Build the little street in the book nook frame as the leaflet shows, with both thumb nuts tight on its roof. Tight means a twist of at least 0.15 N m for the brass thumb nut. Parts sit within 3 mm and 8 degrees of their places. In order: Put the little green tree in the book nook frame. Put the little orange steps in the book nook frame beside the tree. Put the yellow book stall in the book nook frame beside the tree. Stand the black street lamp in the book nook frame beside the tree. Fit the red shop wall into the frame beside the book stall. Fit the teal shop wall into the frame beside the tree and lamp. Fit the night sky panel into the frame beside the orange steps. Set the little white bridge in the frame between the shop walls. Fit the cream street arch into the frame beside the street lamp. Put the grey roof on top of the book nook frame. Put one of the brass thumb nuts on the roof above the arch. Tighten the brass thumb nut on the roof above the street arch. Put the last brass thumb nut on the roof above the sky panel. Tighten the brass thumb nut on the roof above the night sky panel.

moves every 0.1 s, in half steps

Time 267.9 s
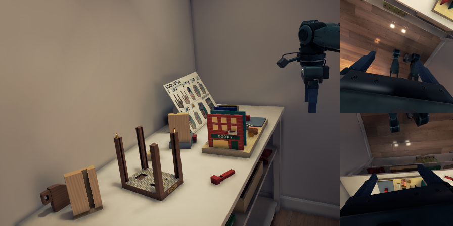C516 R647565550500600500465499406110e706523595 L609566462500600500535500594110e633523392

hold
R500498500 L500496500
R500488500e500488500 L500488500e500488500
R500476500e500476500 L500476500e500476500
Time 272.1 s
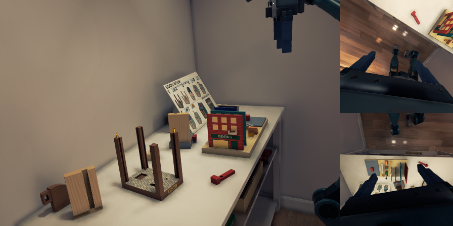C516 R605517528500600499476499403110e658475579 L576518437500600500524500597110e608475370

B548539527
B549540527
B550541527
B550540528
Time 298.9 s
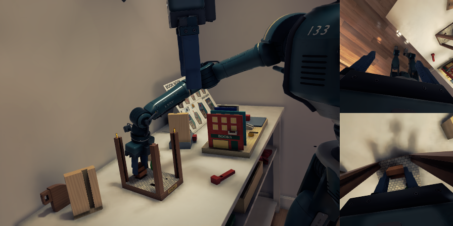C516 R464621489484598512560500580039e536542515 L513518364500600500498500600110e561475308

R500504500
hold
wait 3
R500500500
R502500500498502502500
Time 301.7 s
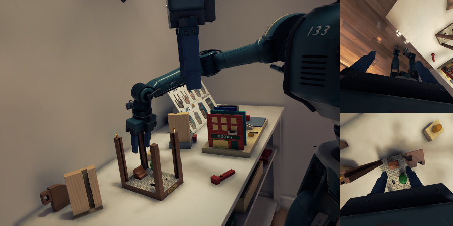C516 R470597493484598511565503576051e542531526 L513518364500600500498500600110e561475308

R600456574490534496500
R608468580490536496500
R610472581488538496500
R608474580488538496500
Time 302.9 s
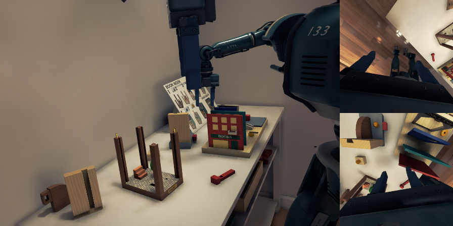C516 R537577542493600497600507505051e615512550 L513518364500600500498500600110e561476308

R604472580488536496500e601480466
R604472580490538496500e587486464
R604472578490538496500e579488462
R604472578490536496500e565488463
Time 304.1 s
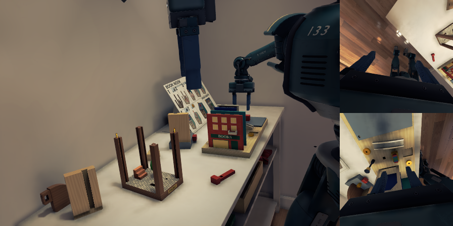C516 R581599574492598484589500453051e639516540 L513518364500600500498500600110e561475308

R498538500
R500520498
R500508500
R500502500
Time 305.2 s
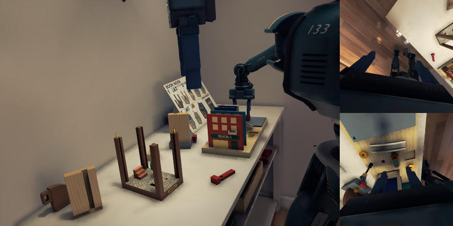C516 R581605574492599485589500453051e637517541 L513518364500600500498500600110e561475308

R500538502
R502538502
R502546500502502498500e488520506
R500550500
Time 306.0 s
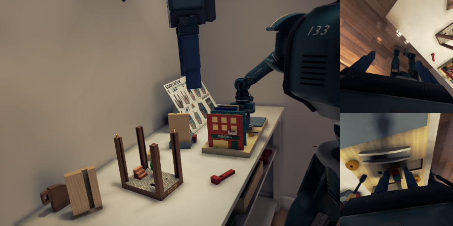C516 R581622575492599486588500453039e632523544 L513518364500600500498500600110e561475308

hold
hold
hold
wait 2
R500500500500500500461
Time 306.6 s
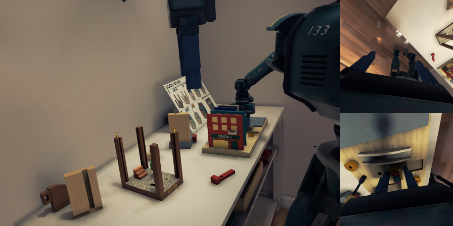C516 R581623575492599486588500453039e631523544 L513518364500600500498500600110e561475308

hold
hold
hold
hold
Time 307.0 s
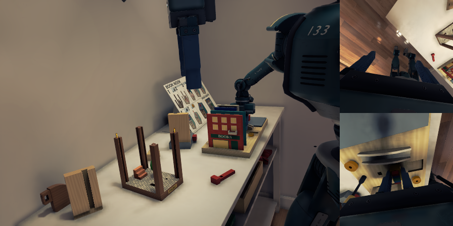C516 R581623575492599486588500453025e631523544 L513518364500600500498500600110e561475308

hold
R500488500
R500470500
R500444500
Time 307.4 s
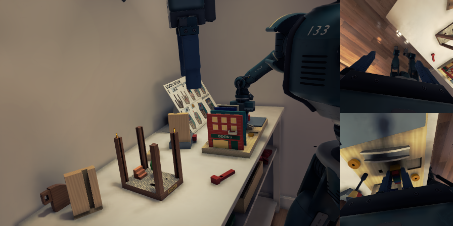C516 R581618575492599486588501453025e632522544 L513518364500600500498500600110e561475308

R500418500e532472485
R500394500e538470479 Le500500500
R500380500e537466477
R500372498e530460479
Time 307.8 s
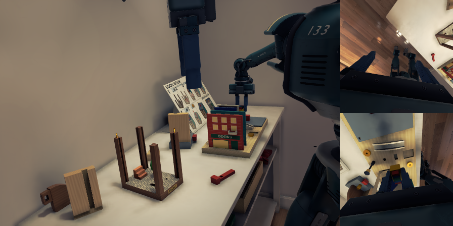C516 R581595575492599487588501453025e640515540 L513518364500600500498500600110e561475308

R498370496e522464483
R482378482498494500500e512470488
R457398459498484500500e496476500
R433430434498474500500e480484512
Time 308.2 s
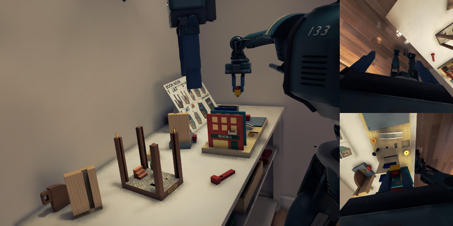C516 R575572569493599486592501460025e642508537 L513517364500600500498500600110e561475308

R418464416500468500500e468498521
R410488408500464500500
R408498406498464500500
R408500406498464500500
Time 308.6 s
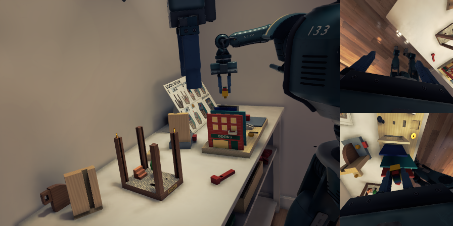C516 R556569550498599485599500485025e633508543 L513518364500600500498500600110e561475308

R408498406498464502500
R408498406498464502500e405524534
R410500408500464500500e391528530
R408498408500464500500e383530523
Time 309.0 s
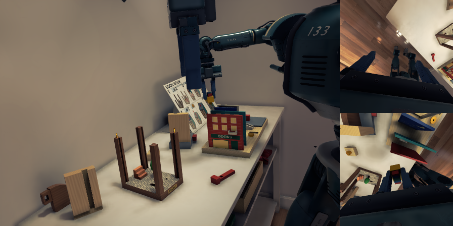C516 R537569530502599484599500512025e613512550 L513518364500600500498500600110e561476308

R408498408500464500500
R408498410500464502500
R410500408500464502500
R410498408498464500500
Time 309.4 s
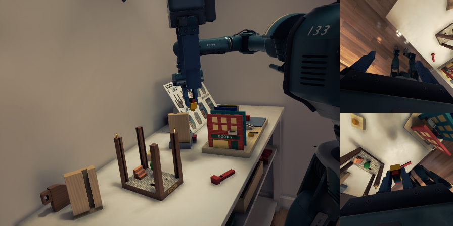C516 R517568511506599485593500537025e585519551 L513518364500600500498500600110e561475308

R408498408500464500500
R408498408500464502500
R408498408500464502500
R408498408500464502500e386504427
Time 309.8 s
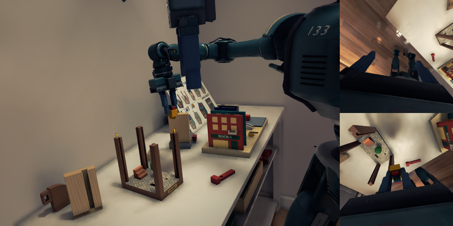C516 R500568494510599486582500558025e558524541 L513518364500600500498500600110e561475308

R408500408500464502500
R412500412500464502500
R420500422500468500500
R441508443500476502500
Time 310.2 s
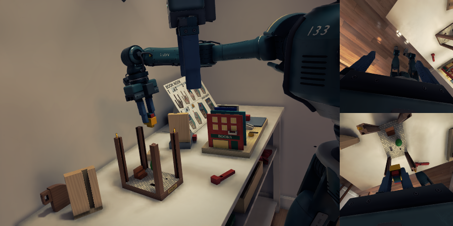C516 R479568474514599489562500578025e536523522 L512518364500600500498500600110e561475308

R469524469500488502500
R488528492
R496520500
R500510500
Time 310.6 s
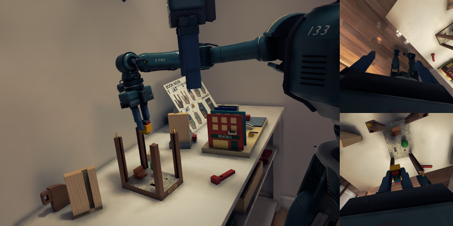C516 R477573472513599490560500580025e533525517 L513518364500600500498500600110e561475308

hold
hold
hold
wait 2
R500518502500498502500
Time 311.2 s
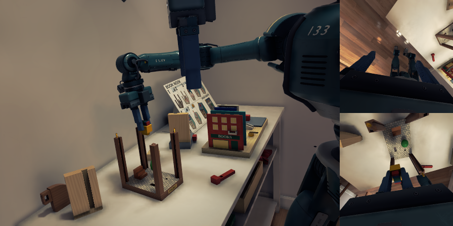C516 R477573471513599490560500580025e533525517 L513518364500600500498500600110e561475308

R500540504
R500566502502498502500
R500582500
R500592500
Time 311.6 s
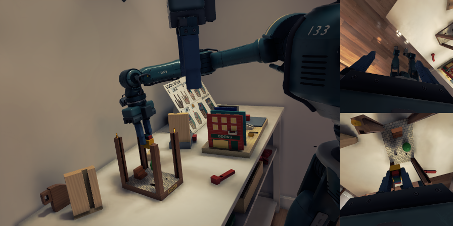C516 R477588472512599491559500581025e534530517 L513518364500600500498500600110e561475308

R500596500
R500598500
R500596500
R500586500
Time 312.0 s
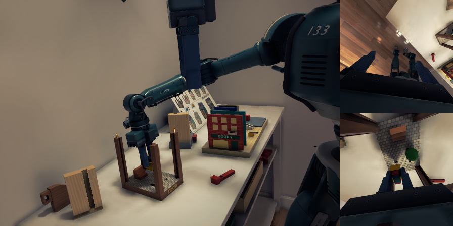C516 R477608472512599491559500581025e534539514 L513518364500600500498500600110e561475308

R500572498
R500550500
R500534500
R500520500
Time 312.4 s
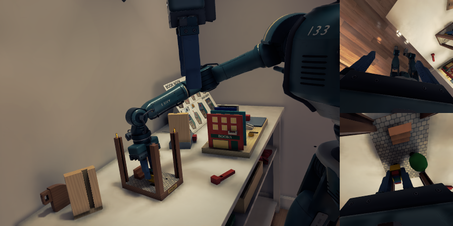C516 R477618472512599491559500581025e534544511 L513518364500600500498500600110e561475308

R500510500
hold
R500500500
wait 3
R500502500
R500502500500502500500
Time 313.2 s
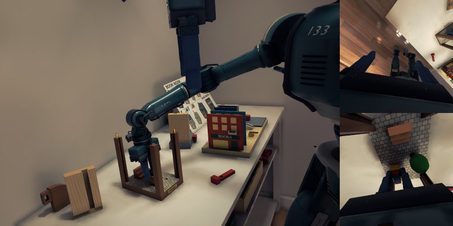C516 R477619472512599491559500581025e534545510 L513518364500600500498500600110e561475308

R500502500
R500504500
R500510500
R500516500
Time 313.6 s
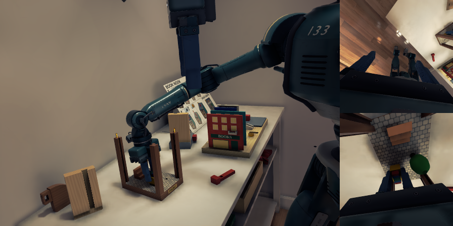C516 R477621472512599491560500580025e534545510 L513518364500600500498500600110e561475308

R500518500
R500518500
R500520502
hold
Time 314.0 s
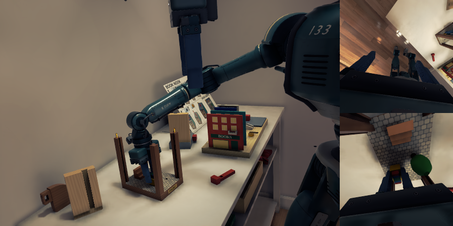C516 R477621472512599491560500580025e534546509 L513517364500600500498500600110e561475308

hold
R500512502
R500506502
R500500502
R500494502
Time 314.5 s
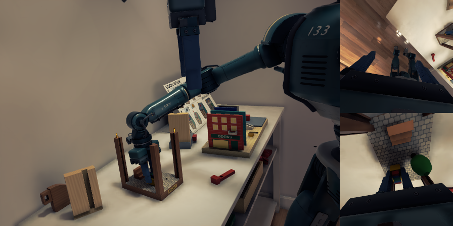C516 R477621472512599491560500580025e534546510 L513518364500600500498500600110e561476308

R500492502
R500492500
hold
hold
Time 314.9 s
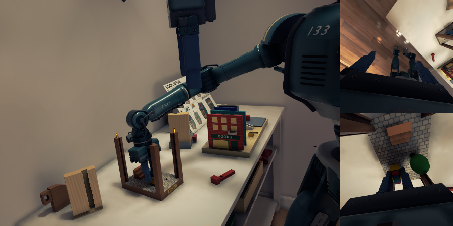C516 R477620472512599491560500580025e535545510 L513518364500600500498500600110e561475308

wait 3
R500502498
R500502496502500502500
hold
R500502500
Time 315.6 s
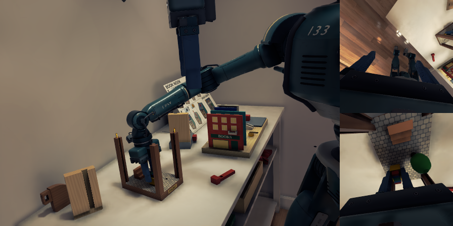C516 R477620471511599492560500580025e535545510 L513518364500600500498500600110e561475308

R500506500
R502512500
R500516500
R500516500
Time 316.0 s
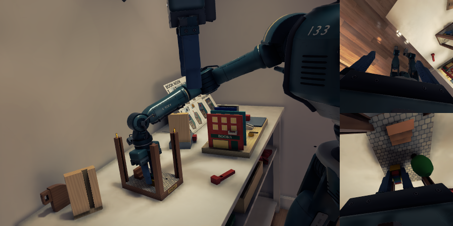C516 R477623472511599492560500580025e535546510 L513518364500600500498500600110e561475308

R500514500
R500514500
hold
hold
hold
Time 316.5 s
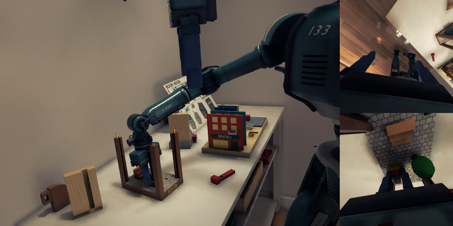C516 R477624472511599491560500580025e534547509 L513518364500600500498500600110e561475308

R500514500500500500514
hold
hold
hold
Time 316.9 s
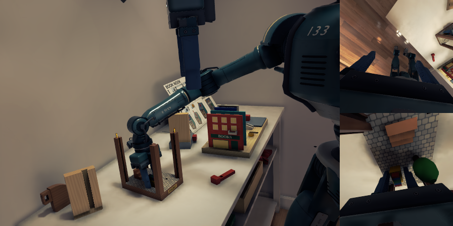C516 R477626471512599491560500580039e534547508 L512518364500600500498500600110e561475308

R500488500
R500474500
R498448500
R500422500
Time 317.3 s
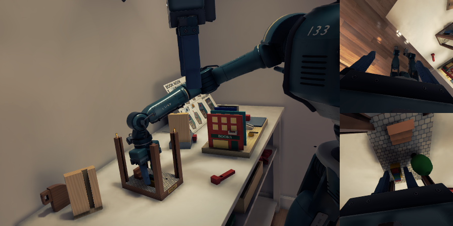C516 R477620471511599491560500580039e534545510 L512518364500600500498500600110e561475308

R504398506500498500500
R510382514500494502500
R525388537500484502500
R548416569500472504500
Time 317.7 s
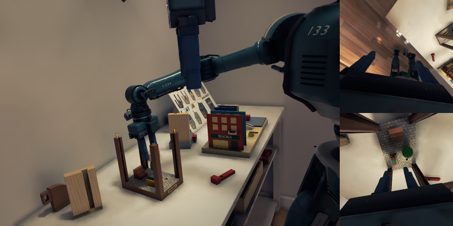C516 R479597475510599492555501584039e537535520 L513518364500600500498500600110e561475308

R566448596498462506500
R574470608498456508500
R578482610498452508500
R578486610498452506500
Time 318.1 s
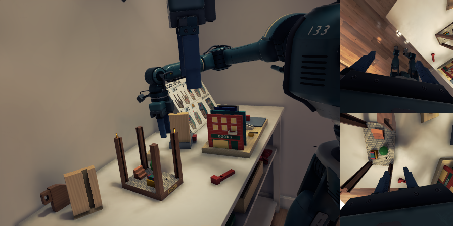C516 R494588496506600494527505596039e556529538 L513518364500600500498500600110e561475308

R578486610498452506500
R578486610498454508500
R576484610498454508500
R576484608498452508500
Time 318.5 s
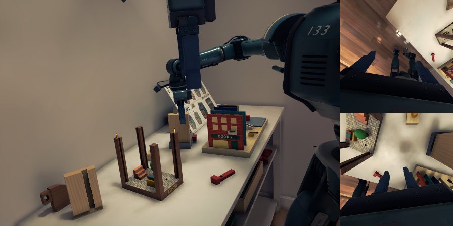C516 R511585520502600494493506600039e580522550 L513518364500600500498500600110e561475308

R576484608498452508500
R576484610498454508500
R576484610498454508500e598466500
R576484610498452508500e588476494
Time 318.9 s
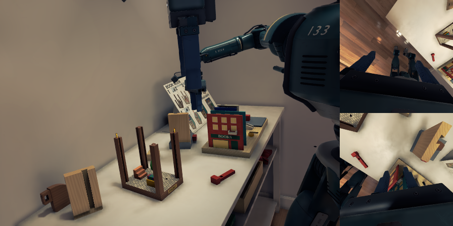C516 R527581543498600492459506591039e602514552 L513518364500600500498500600110e561475308

R576484610498452510500
R576484610498452510500
R578484610498452508500
R576484608500452508500
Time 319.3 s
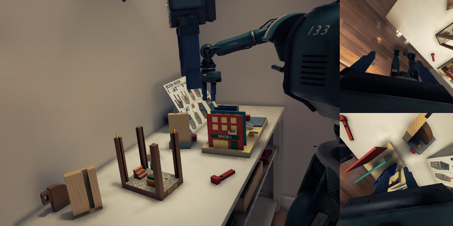C516 R544578566494599489431504572039e617510549 L513518364500600500498500600110e561475308

R572500604500454508500e526502493
R566530594498458508500e510514498
R548566569500468506500e494520504
R523592535502482502500
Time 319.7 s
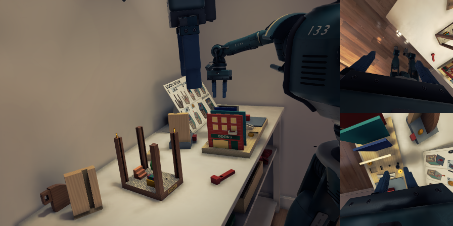C516 R558583585492599486413500549039e620512548 L513518364500600500498500600110e561475308

R508590510
R502566500
R500540500500500500500
R500522498
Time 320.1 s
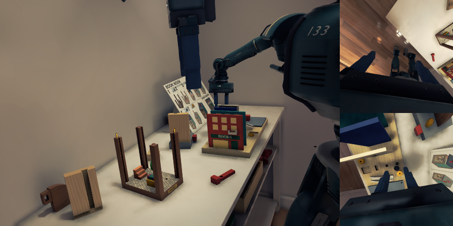C516 R559598586492599486411500547039e615514550 L513518364500600500498500600110e561475308

R500510500
hold
hold
hold
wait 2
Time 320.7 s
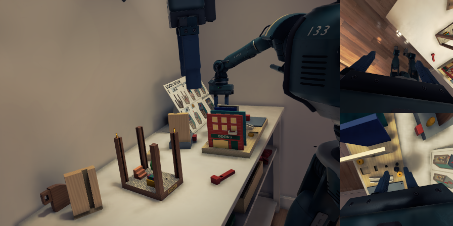C516 R559599586492599486411500546039e615514550 L513518364500600500498500600110e561475308

R500522500498500500493
R498542498
R498544498498500502500
R500536500
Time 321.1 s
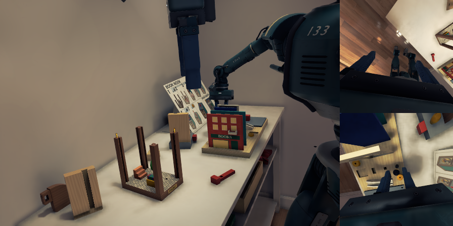C516 R558607586492598484412500547032e612515551 L512518364500600500498500600110e561475308

R500522500
R500512500
R500506500
hold
